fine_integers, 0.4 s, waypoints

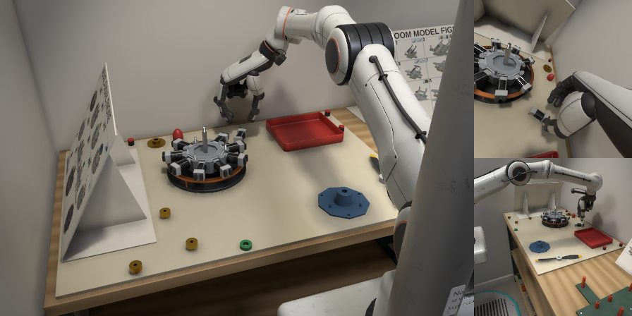R 838 40 88, 1 0 -100, 47 89 0, 42, tips 22 35 176, 33 98 178, 9 98 178, -14 57 94, -30 55 85. Base. Camera -248 370 628, 82 -24 -52, -29 -96 -2
83814,4045,8813,7508,30431,47,4153,2175,3532,17626,3345,9803,17751,891,9828,17789,-1393,5690,9409,-3002,5519,8471,0,0,0

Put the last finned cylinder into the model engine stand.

83762,4021,6711,7510,30419,37,3607,2178,3770,17577,3345,9703,17751,891,9578,17739,-1397,5682,9353,-2968,5509,8475,-2,-35,0
